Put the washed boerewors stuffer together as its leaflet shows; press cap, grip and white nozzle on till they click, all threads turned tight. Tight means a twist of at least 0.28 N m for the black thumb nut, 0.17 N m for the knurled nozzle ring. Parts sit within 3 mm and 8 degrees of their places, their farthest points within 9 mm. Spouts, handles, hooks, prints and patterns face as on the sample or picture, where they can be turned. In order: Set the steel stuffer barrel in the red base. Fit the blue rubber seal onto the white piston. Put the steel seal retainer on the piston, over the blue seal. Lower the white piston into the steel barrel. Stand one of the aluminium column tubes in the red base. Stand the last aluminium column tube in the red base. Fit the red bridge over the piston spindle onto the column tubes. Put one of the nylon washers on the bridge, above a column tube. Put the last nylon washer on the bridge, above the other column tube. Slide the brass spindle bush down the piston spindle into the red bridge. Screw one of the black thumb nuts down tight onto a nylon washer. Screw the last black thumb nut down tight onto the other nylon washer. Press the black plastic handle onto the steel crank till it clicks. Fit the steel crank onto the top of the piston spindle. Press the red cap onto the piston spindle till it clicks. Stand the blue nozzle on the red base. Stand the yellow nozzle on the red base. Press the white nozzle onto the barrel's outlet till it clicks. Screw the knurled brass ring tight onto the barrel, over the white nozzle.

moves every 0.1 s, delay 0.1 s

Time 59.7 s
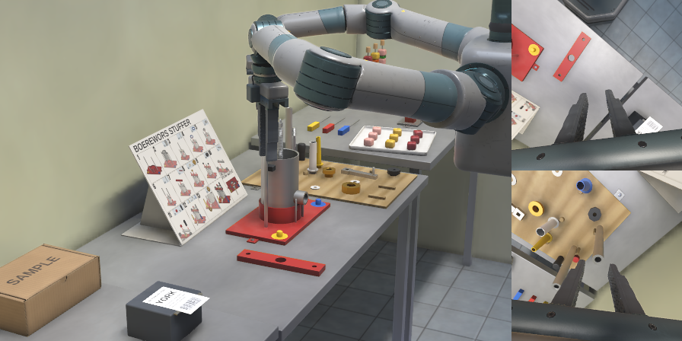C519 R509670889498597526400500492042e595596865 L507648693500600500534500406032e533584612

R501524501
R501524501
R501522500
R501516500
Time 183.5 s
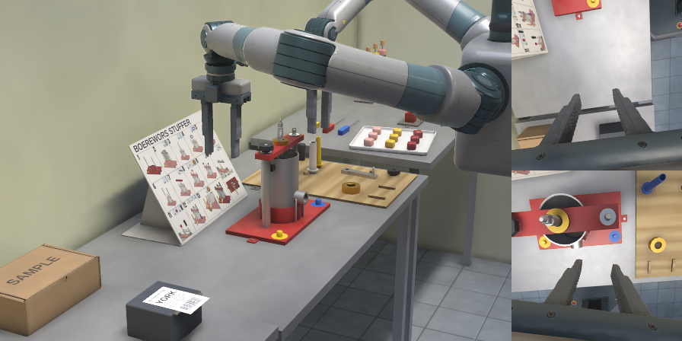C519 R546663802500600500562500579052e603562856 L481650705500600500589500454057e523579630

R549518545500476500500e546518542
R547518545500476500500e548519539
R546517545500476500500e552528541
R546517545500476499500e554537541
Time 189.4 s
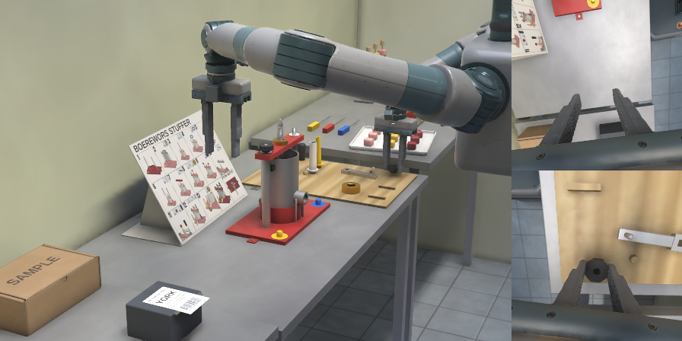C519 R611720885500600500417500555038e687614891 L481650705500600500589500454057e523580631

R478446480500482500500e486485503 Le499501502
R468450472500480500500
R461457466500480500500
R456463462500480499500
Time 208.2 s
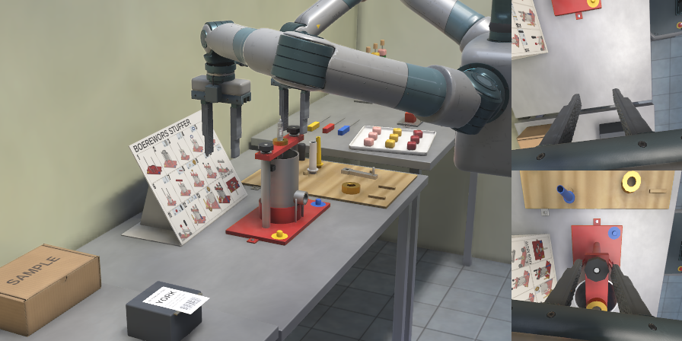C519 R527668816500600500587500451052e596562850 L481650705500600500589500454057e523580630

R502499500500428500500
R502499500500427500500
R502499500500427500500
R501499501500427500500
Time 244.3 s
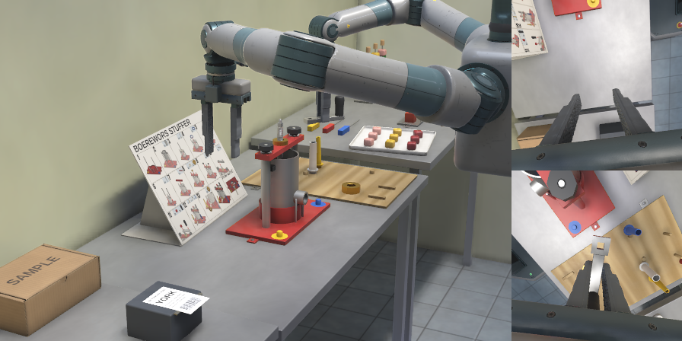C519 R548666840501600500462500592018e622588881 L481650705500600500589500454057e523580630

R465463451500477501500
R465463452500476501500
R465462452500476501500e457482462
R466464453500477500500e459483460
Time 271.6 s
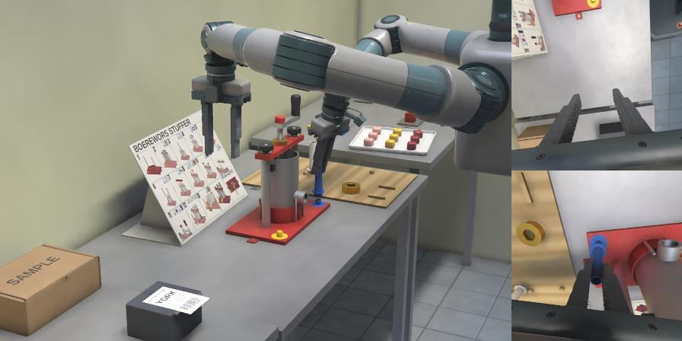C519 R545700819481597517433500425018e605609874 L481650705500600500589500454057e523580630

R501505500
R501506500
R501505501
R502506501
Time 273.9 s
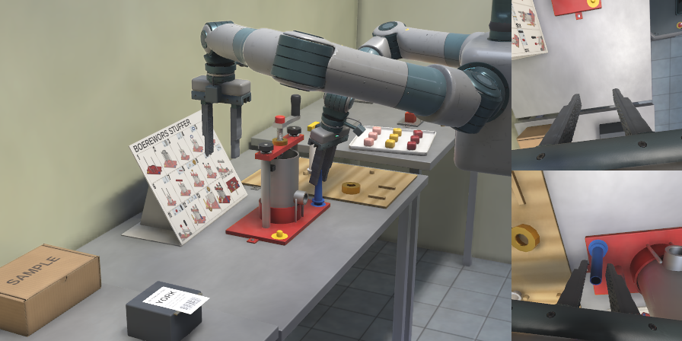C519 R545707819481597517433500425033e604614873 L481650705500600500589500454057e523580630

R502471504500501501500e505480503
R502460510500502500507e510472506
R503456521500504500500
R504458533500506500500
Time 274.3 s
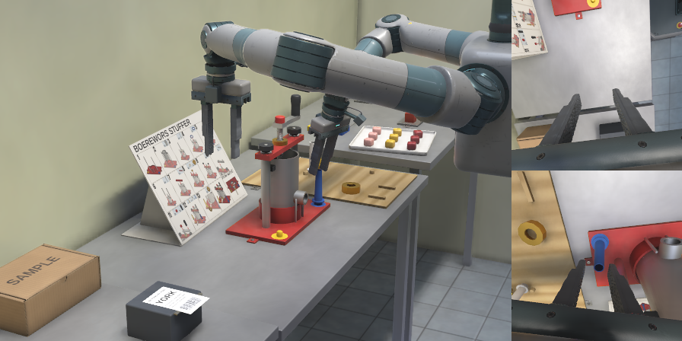C519 R545697821481597517432500426040e606608874 L481650705500600500589500454057e523580630

R505467548500508500500
R506476559499510500500
R506483567500511500500
R506486570500511500500e540494518
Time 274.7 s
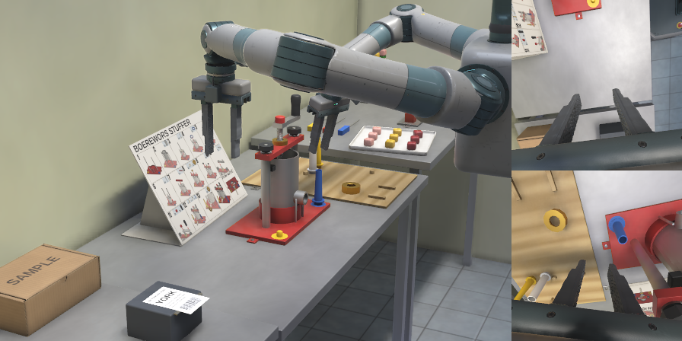C519 R546687836483597519426500433040e616601880 L481650705500600500589500454057e523580630

R506487571500511500500
R506487571500512500500
R507488570501512500500
R506488571501512500500
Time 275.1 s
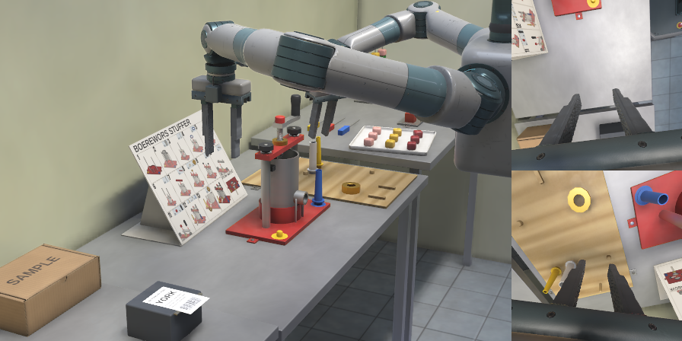C519 R548683860485597520418499443040e630600886 L481650705500600500589500454057e523580630

R506488571501512500500
R506488570501512500500e518498505
R507490570501511501500e515498504
R507493567501511501500
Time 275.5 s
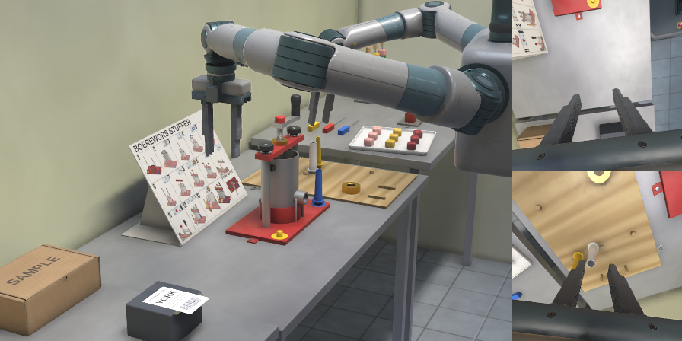C519 R549679883489597522411500455040e638600888 L481650705500600500589500454057e523580630

R506502559501510500500
R505513548501508500500
R503527534501506500500
R502536522
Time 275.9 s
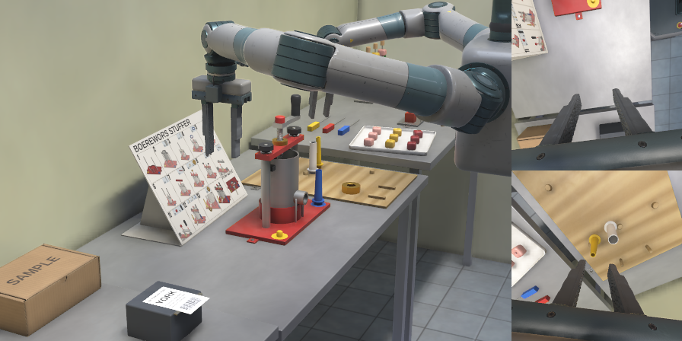C519 R551681902491597523406500465040e642601889 L481650705500600500589500454057e523580630

R502535511
R501527505
R501515501
R501507500
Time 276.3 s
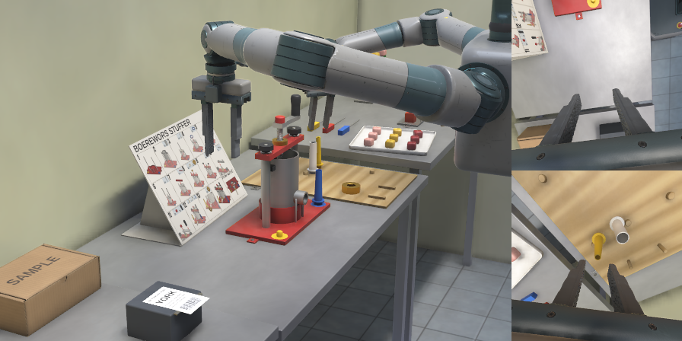C519 R551692907491597524406500467040e641606890 L481650705500600500589500454057e523580630

hold
hold
R501499499
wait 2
R501504499
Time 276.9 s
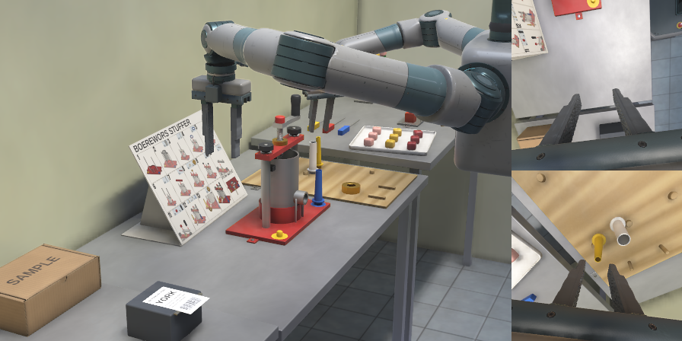C519 R551693907491597524406500467040e641607890 L481650705500600500589500454057e523580630

R501510499
R501520499
R501527499
R501530499
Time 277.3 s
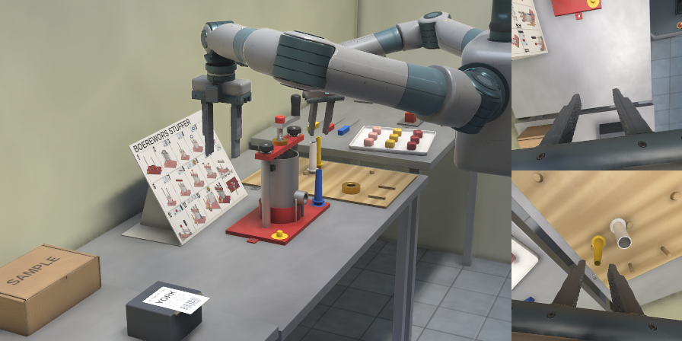C519 R551697907491597524406500467040e640609890 L481650705500600500589500454057e523580630

R500527499
R501521499e492507498
R501514499
R501508499
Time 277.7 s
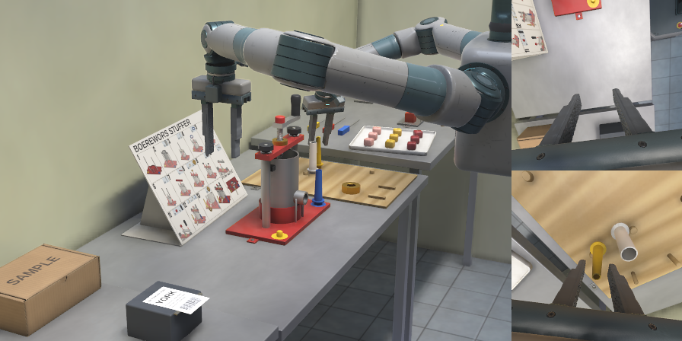C519 R551706907491597524406500467040e638613889 L481650705500600500589500454057e523580630

hold
hold
R501499500500500500460
hold
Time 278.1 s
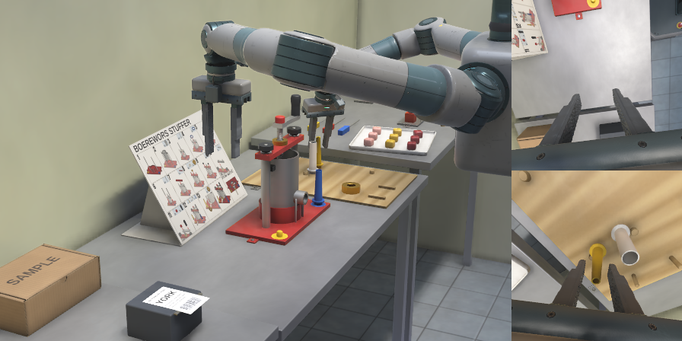C519 R551708906491597524406500467040e638613889 L481650705500600500589500454057e523580630

hold
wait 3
R501492499
R501484499
R501468499500498501500
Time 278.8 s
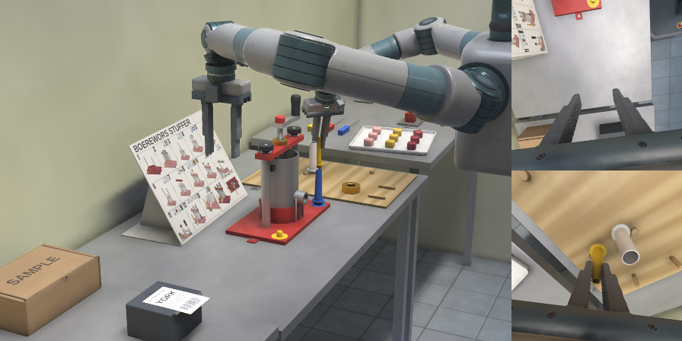C519 R551707907491597524406500467017e638613889 L481650705500600500589500454057e523580630

R501453498500496500500
R502440494500495500500
R503434487500494500500
R505434478500493500500
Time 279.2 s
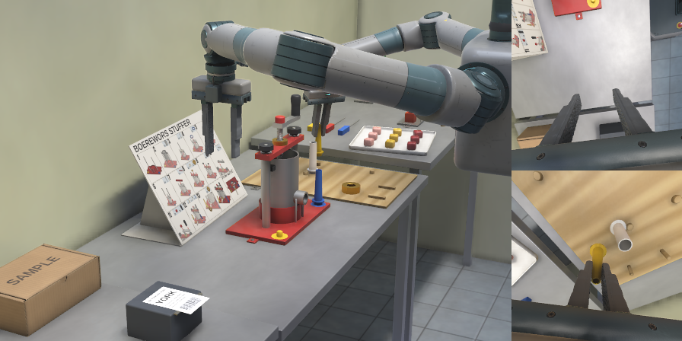C519 R551694906490597524407499463017e641608890 L481650705500600500589500454057e523580630

R507438467500492500500e509472499
R510447456500491499500
R512457446500491499500
R514471438499492499500
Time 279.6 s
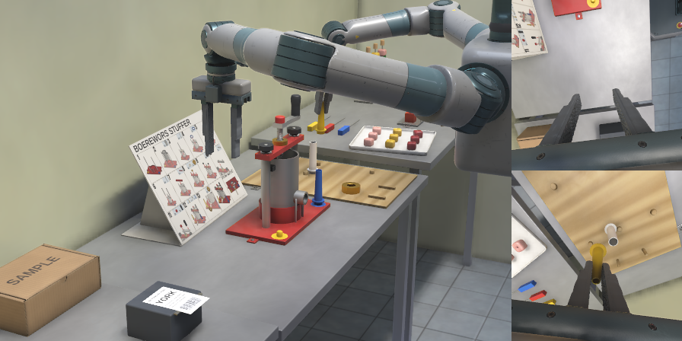C519 R553674897488596524411499455017e646599890 L481650705500600500589500454057e523580630

R515482432499492499500
R515494430499493499500
R514500428499493500500
R511505427499493500500e480493495
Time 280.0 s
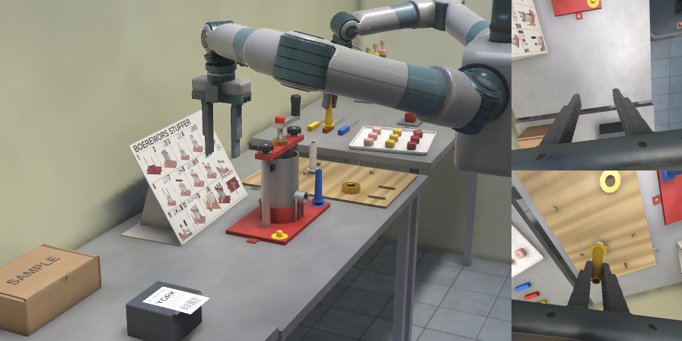C519 R558666876486596522415500447017e647595890 L481650705500600500589500454057e523580630

R508508427499493500500
R503509427499493499500
R499509427499492499500
R493509427499492499500
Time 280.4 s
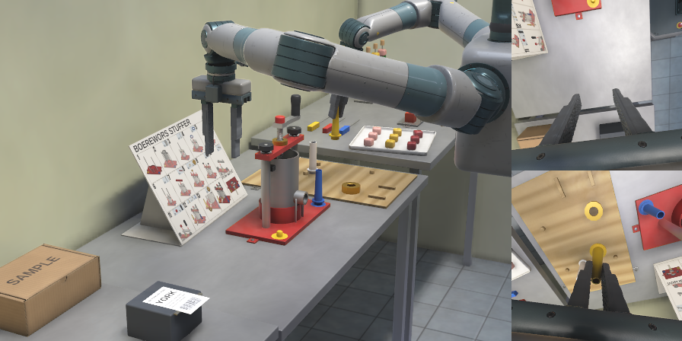C519 R560668852484596521419500441017e639592887 L481650705500600500589500454057e523580630

R490509428499492500500e442496476
R486509428499492500500e439496472
R485509429500492500500e437497467
R484509429500491500500e437500463
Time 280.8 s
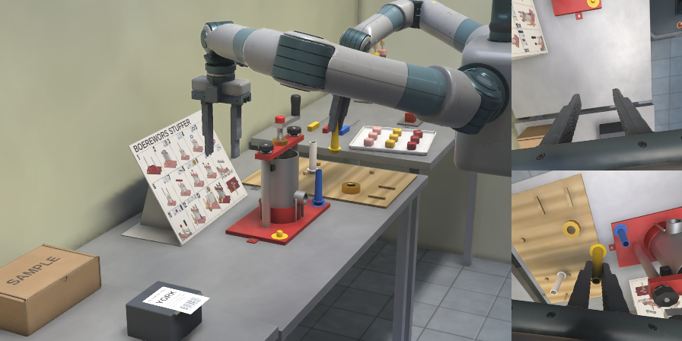C519 R557671828483597520425500434017e621591880 L481650705500600500589500454057e523580630

R482508430500491500500e439502460
R479508431499491501500e442504457
R475509433499492501500e444505453
R469509436499492501500
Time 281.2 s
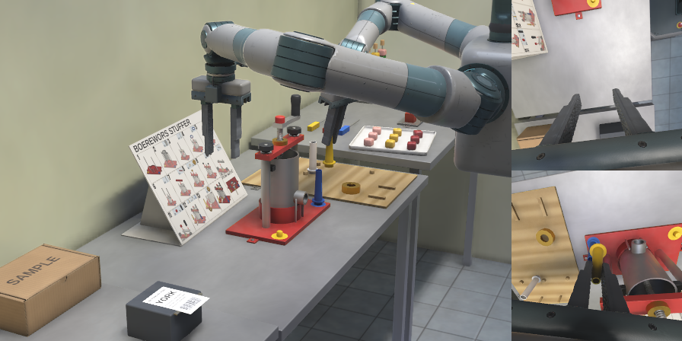C519 R550675805482597518432501427017e600591867 L481650705500600500589500454057e523580630

R464508438499492500500
R459508442499491500500
R456508445499491501500
R453509448500492501500
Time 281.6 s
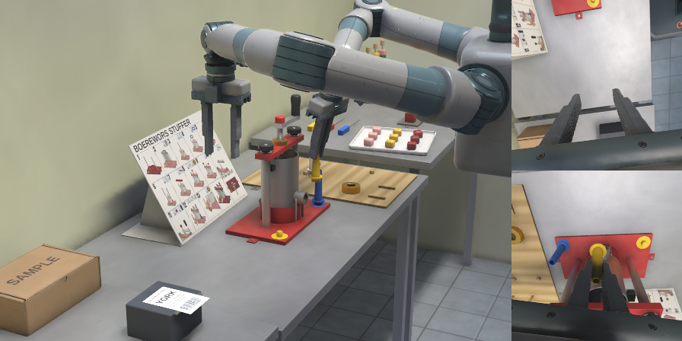C519 R539678784480597516439501421017e583593850 L481650705500600500589500454057e523580630

R452511451500492501500
R456518456500492501500
R463527463499492501500
R474538474499493501500
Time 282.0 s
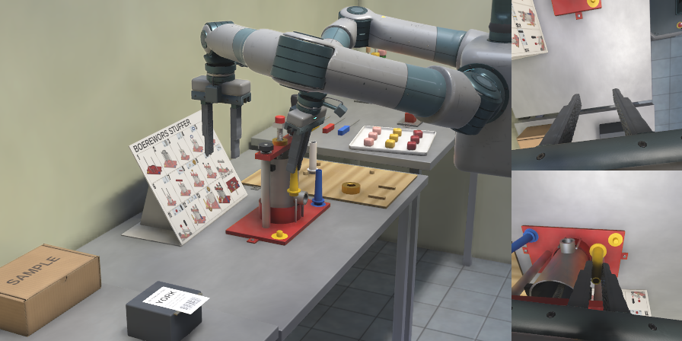C519 R523682767479597514447501415017e571598834 L481650705500600500589500454057e523580630

R483543484500494501500e489530481
R492539493500495501500e493526488
R497530497e497520495
R500517500e499511498
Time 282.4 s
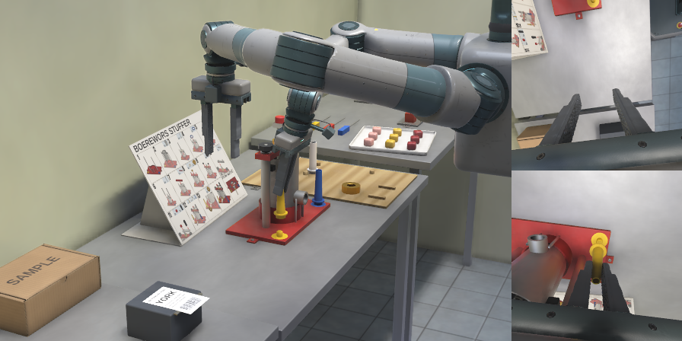C519 R515695760478597512453501412017e566607826 L481650705500600500589500454057e523580631

hold
hold
hold
hold
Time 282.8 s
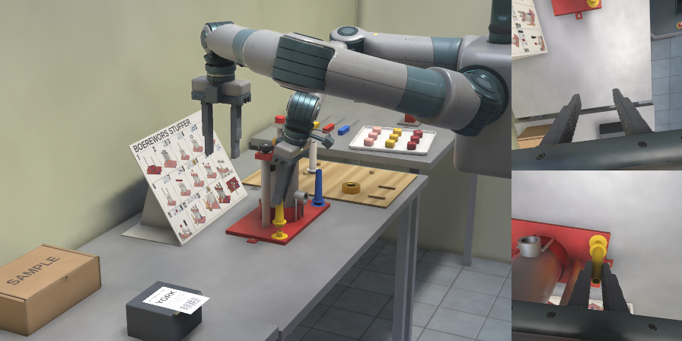C519 R515699760478597512454500411017e566609825 L481650705500600500589500454057e523581630

hold
hold
hold
R502500501
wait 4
R501500501
R501501501500500501500
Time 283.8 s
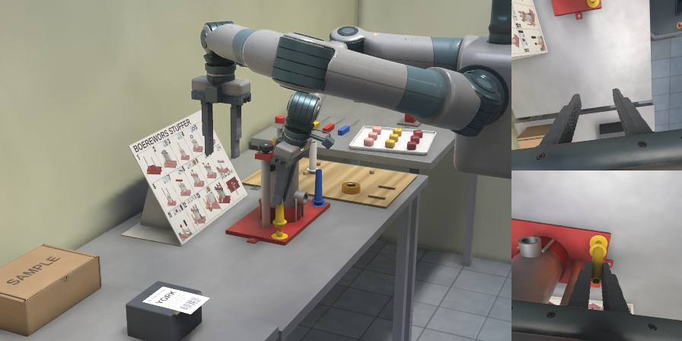C519 R515700760478597512454500411017e566609825 L481650705500600500589500454057e523581631

R501503501
R502505500
R502506500
R501506500500499500500
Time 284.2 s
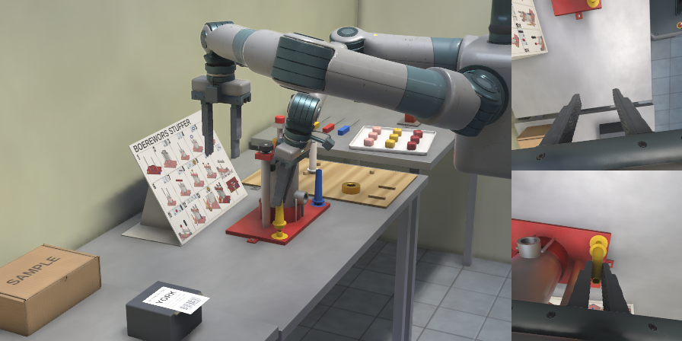C519 R515701760477597512454500411017e566610825 L481650705500600500589500454057e523581631

R501506500
R501506500
R501507500
R501507500
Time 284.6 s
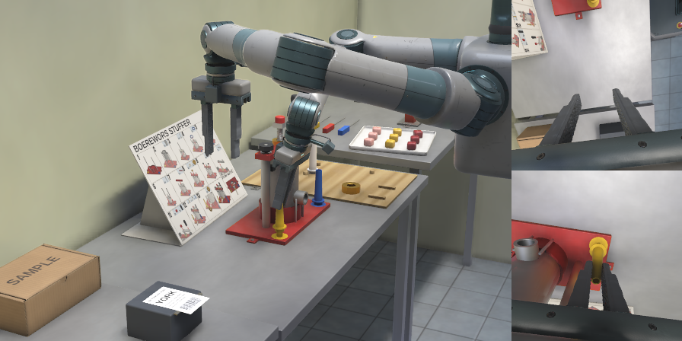C519 R515703760477597512455500411017e566612825 L481650705500600500589500454057e523581631

R501506500
R502506501
R502505501
hold
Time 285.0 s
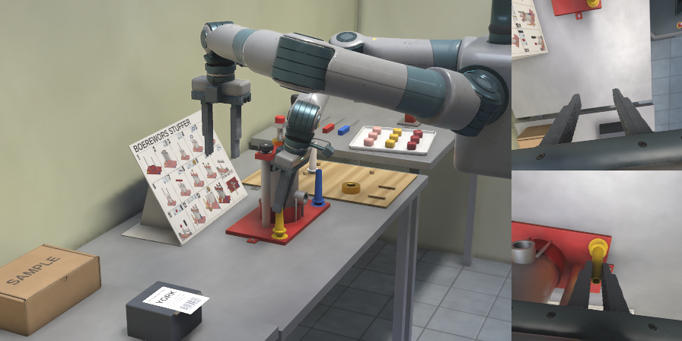C519 R515706760477597512455500411017e566613825 L481650705500600500589500454057e523581631

R501501500
R501500500
hold
hold
R501499501500500500515
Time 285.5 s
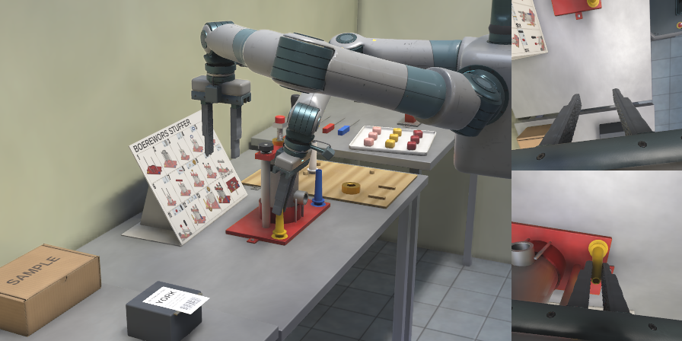C519 R515707760477597512455500411017e566614825 L481650705500600500589500454057e523581631

hold
hold
hold
hold
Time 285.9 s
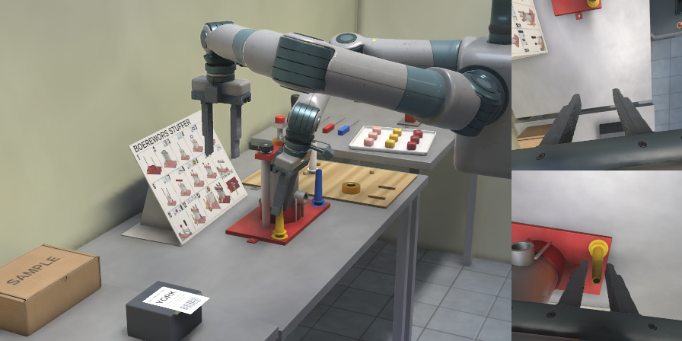C519 R515707760477597512455500411032e566614825 L481650705500600500589500454057e523581631

hold
R501498500e500500499 L502497500e498497502
R501494500e500496499 L502493500e498493502
R502487500e500490499 L501487501e498487502
R502480500e500483499 L501480501e498482503
R502473500e500477499 L502473501e499477503
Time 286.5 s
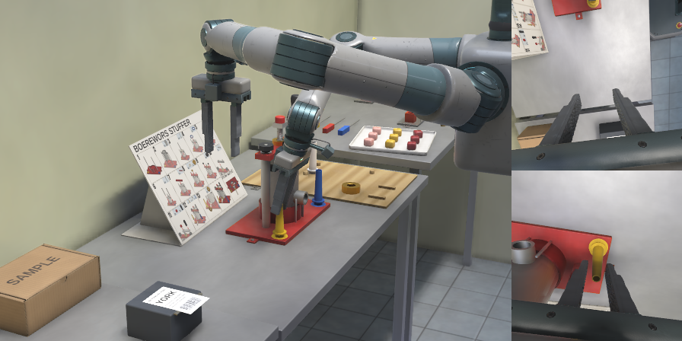C519 R515705760477597512455500411032e566612825 L481648705500600500589500454057e523578630

R501469500e500474500 L502468500e499475503
R501469500e500474500 L502469500e499474502
R501469501e500473500 L502469500e498473503
R501471501e500473499 L501471500e498473503
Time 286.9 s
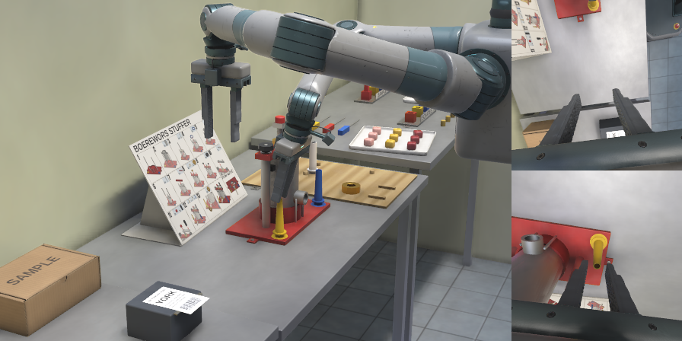C519 R515696760477597512455500411032e566604825 L481639705500600500589500454057e523570630

R501472501e500473499 L501471501e498473503
R502472500e500474499 L502471501e498473503
R502471500e500474499 L502471501e498473503
R502471500e500474499 L502471500e499473502
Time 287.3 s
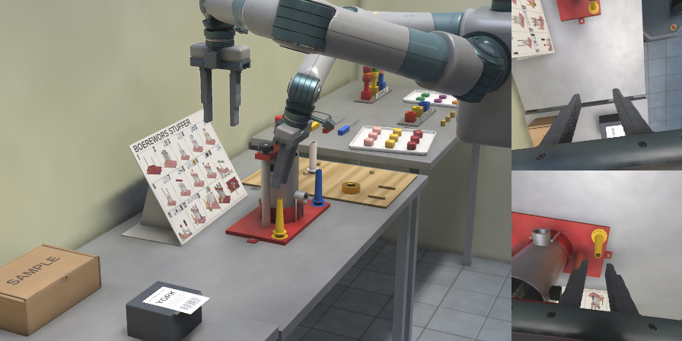C519 R515687760477597512455500411032e566594825 L481630705500600500589500454057e523561631

R501473501e500475499 L502473500e498474502
R501472501e500474499 L502472500e498474502
R501471501e500473499 L502471501e498473503
R501471500e500473499 L501470501e498473503
